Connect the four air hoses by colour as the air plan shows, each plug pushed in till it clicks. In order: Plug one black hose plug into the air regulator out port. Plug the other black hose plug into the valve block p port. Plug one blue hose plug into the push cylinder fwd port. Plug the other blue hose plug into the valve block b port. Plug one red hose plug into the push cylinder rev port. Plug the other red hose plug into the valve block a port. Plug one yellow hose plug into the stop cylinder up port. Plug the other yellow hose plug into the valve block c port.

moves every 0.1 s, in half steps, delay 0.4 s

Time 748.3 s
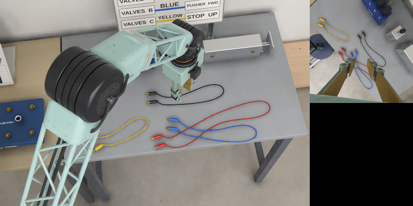C565 R510847425500600499554501584033e460687350

R438578550503450503500
R448576541503460503500
R461568532504470502500
R476554521504482502500
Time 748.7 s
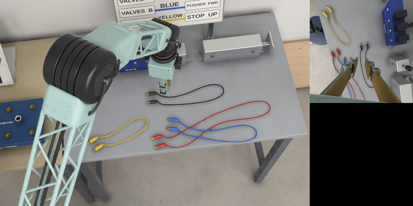C565 R495862437501600499513501599029e455695364

R485538513504492502500
R494524508503498500500
hold
hold
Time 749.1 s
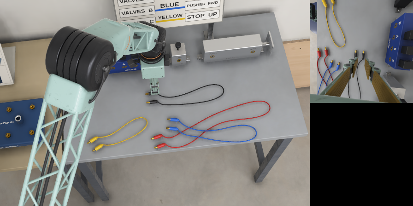C565 R486876444500600499490501599029e453704374

hold
R499502499
R499514499
R500526497
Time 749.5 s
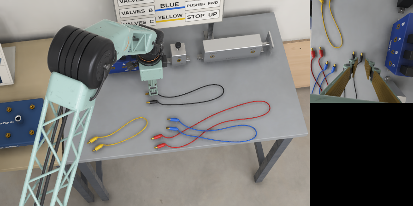C565 R485879445500600499489501599029e453705375

R501534499
R500534500
R500528500
R500522500500500500471
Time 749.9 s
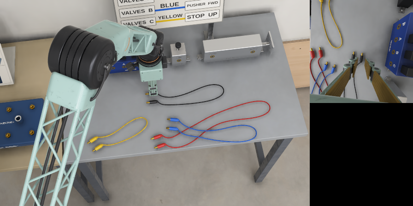C565 R485882445500600500489500599029e454707376

R500512500
hold
hold
hold
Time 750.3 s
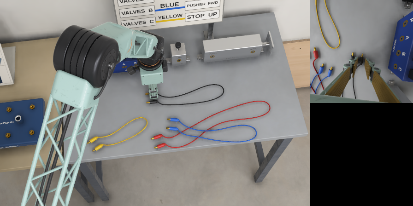C565 R485888445500600499489501599029e455710379

hold
R500496500
R497478500500502500500
R487458501500506500500
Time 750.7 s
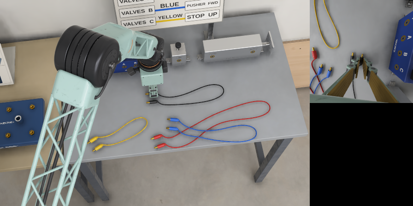C565 R485889445500600500489500599012e455711379

R460440504500522500500
R430440506500540500500
R403454506500556500500
R391474507499564501500
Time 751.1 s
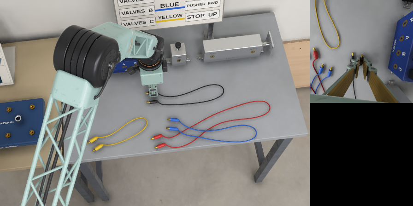C565 R484884445500600500491500600012e454708377

R388490507497568503500
R391494507498568504500
R393496507500570503500
R395498506500570503500
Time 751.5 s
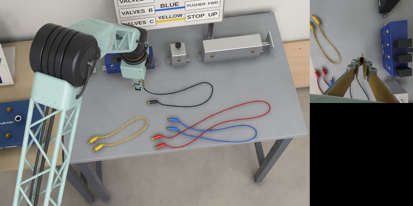C565 R466875446501600501527499596012e441699374

R395498506500570503500
R393496507500568503500
R390498510500566503500
R389502514500562503500
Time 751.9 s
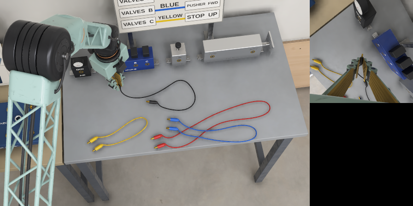C565 R444874447502600500570499571012e427696375

R401510522500554503500
R425518530501540504500
R456526534501526504500
R480526531
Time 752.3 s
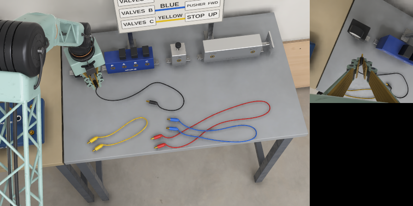C565 R422874449502600500595498531012e414696377

R496518522
R501508510
hold
hold
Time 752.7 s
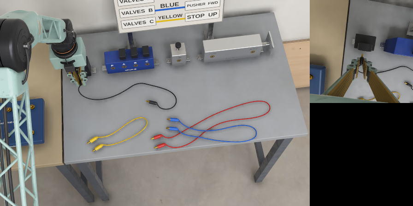C565 R411878455501600499599499511012e407701382

hold
R503502506
R502502511
R502502517
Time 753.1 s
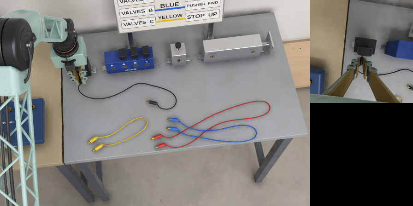C565 R411879456500600500599500511012e408702383

R499500520
R497498521
R497500521
R497500524
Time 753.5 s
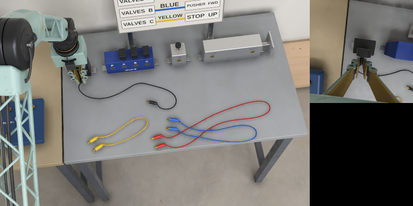C565 R411879458500600500599500511012e408703384

R499500523
hold
R499500511
R500500503
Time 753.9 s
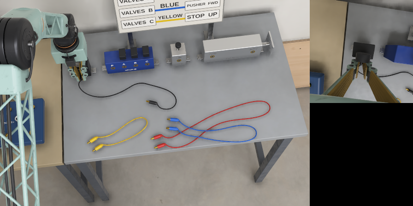C565 R411879460500600498599500511012e407705385

R500500497
R500500494
hold
hold
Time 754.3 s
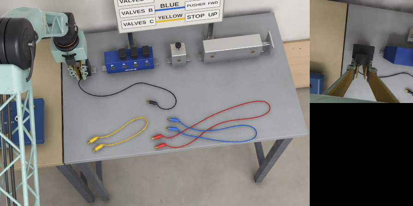C565 R411879462500600500599500511012e407705385

R500498500499500501518
hold
hold
hold
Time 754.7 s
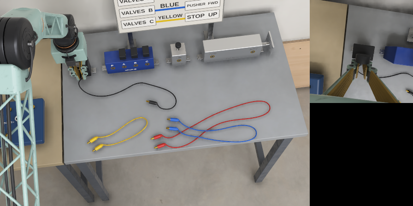C565 R411879461500600501599500511012e407704385

R500498500
R500494497
R499478493
R506466486500498500500
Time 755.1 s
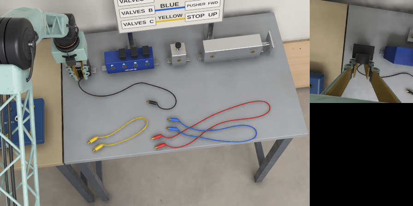C565 R411879461500600500599500511030e408704385

R531464469500490500500
R562474455499478499500
R589488452499464501500
R606496459499454501500
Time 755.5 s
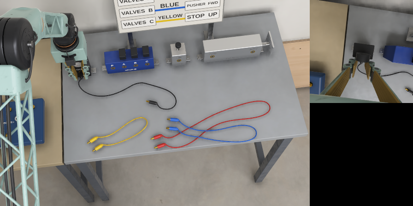C565 R411875460500600500599500512030e408701382

R617504462497448500500
R615502464499444499500
R614502465499440499500
R617504465500438497500
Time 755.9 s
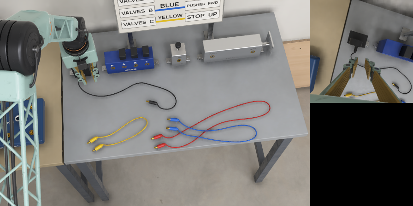C565 R427872451499600501594500534030e418696376

R615506467499440496500
R615506467499442496500
R611510468499448496500
R605516467500454497500
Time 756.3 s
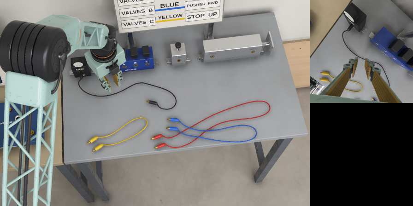C565 R451872444498600501572501570030e433695373

R588522472500464497500
R571524477499472496500
R548522484499484496500
R530518489499492496500
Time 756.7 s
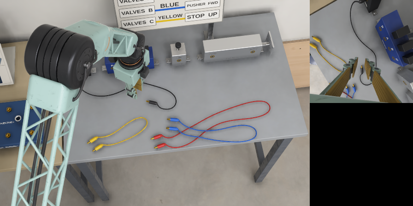C565 R474874437498600500540500591030e447697370

R516512494
hold
R500500500
hold
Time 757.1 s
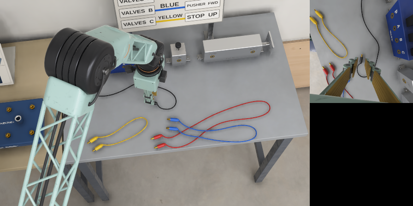C565 R485879434499600500527500596030e455700369

R499502501
R500514500500500500500
R500526500
R500534500
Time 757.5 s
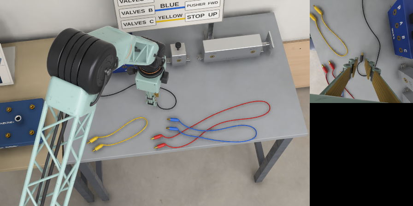C565 R486879434500600500527500596030e455700370

R500534500
R500528500
R500522500500500500470
hold
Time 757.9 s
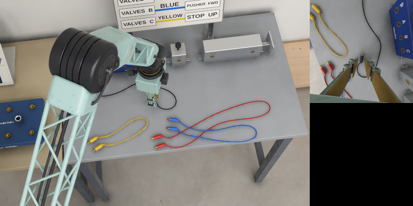C565 R486884434500600500527500596030e456703372

hold
hold
R500500500
hold
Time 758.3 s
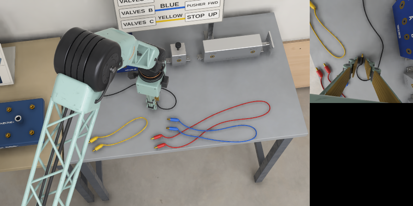C565 R486889434500600499527501596027e457706374

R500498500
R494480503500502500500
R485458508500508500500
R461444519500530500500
